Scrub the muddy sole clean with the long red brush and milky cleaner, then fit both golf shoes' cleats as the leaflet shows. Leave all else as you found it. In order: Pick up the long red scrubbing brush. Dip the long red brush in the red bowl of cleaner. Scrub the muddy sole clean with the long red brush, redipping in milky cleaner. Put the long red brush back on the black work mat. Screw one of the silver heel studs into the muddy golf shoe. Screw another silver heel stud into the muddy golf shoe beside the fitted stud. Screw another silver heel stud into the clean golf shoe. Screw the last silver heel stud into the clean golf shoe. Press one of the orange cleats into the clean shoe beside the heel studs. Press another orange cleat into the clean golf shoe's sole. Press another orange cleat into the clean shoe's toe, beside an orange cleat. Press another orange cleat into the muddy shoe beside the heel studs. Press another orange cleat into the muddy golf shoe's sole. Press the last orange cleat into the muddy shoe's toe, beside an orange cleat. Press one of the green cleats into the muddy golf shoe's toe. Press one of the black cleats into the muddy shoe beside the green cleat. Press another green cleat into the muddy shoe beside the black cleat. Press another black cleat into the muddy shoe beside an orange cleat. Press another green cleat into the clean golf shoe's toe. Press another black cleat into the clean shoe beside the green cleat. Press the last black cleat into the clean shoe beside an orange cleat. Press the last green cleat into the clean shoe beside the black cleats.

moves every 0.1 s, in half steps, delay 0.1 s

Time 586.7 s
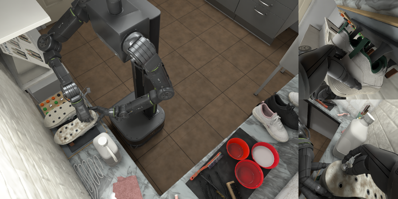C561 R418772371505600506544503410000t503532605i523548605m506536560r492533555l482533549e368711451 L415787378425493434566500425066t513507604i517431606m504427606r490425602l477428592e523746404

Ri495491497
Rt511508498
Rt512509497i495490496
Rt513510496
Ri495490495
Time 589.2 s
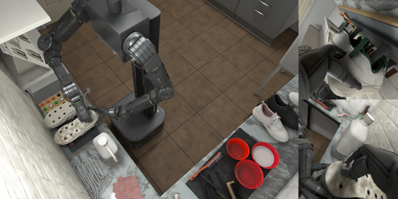C561 R419772371506600505544502410008t512525605i513554606m505536562r492533555l482533550e368711451 L415787378425493434566500425066t512507604i517431606m504427606r490425602l477428592e523746404

R502500502t502514496i503484495m500500499r500501499l500500499
Rt503526489i505474487m500500497r500500497l500500498
Rt504533484i506468482l501500498
Rt504531485i506470483m500500497l501500498
R500498504500510502500t503524491i504477490m500500497r500500498l501501498
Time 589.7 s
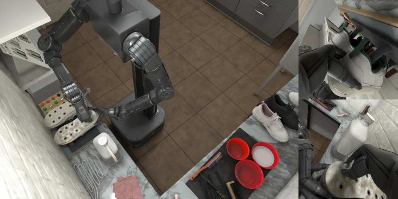C561 R419772371506600506544502410005t513526604i513551605m505537559r492533553l483533548e368711451 L415787378425493434566500425066t512507604i517431606m504427606r490425602l477428592e523746404

R500498502502524502500t502515495i502485495r500500498
R500498502502534502500m500500497r500500498l500500498
R500498502502540502500r500500498l500500498
R500498502502542502500t503516495i503483494m500500498r500500498 Lt500467502
R500500502502542502500t504518494i503482493m500500498r500500498l500500498
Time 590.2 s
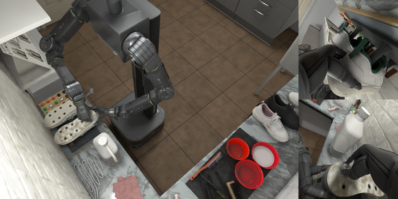C561 R419772371506600506523504403005t510526604i513552606m505537556r492533550l482534545e369715453 L415787378425493434566500425066t512507604i517431606m504427606r490425602l477428592e523746404

R500500502502542504500m500500498r500501498
R500500502502542504500t507521492i503480491l500501498
R500498502502542504500t509524490i505477489m500501498l500501499
R500498502502542502500t510527488i503474487r499501499e520518493
R502498502500532502500t510529486i500472484l500501499
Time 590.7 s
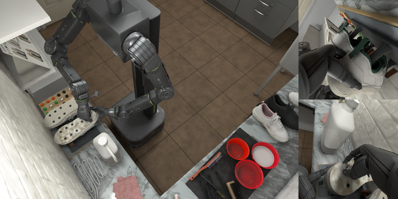C561 R419772371506600506493506400004t508527604i515550605m505538553r492534548l482534543e373720453 L415787378425493434566500425066t513507604i517431606m504427606r490425602l477428592e523746404

Rt512532484i504470483
Rt515532484r500501499
Ri505471484
Rt516532484
hold
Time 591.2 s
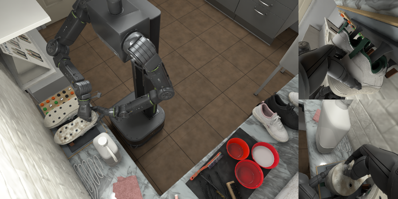C561 R419772371506600505485506401004t506527604i514550605m505538552r492536547l482535542e374721452 L415787378425493434566499425066t512507604i517431606m504427606r490425602l477428592e523746404

Rt511522492i502480491
R498498502t502506499i500495499
R498496502t499499500i499501500
Rt500498500i498501500
R500492502t500498500i499502500
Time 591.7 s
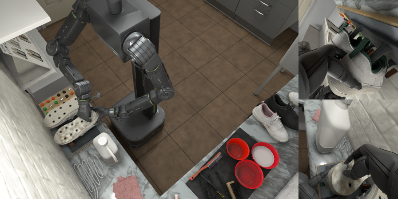C561 R419772371506600505485506401007t506525604i515553606m505538552r492536547l482535542e374721452 L415787378425493434566499425066t513507604i517431606m504427606r490425602l477428592e523746404

R500476502t501498499i500501499
R496460506500502500500t502494500i500506499m500499502r500500501l500499501
R481450521500508502500t504494500i499507499m500499506r500498505l500499503
R466454543500516502500t504496501i498505500m500499507r500499504l500498505e463476529
R445468572500526502500t504498501i498503501m500499506r500499503l500499504e442460548
